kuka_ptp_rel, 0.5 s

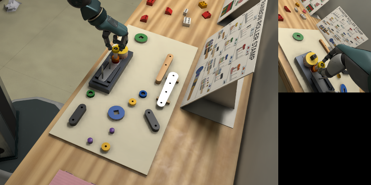R joints 15 70 125 -51 0, 442 -87 104, 0 0 -100, 97 -26 0, 13, tips 15 28 124, 16 66 125, 6 45 63. Torso joints 858. Base. Camera 289 -805 763, 22 59 -78, 97 -24 10

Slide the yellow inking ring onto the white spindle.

PTP_REL {A1 -0.02, A2 1.24, A3 -0.95, A4 -0.29, A5 0.01}
GRIP(0.0)
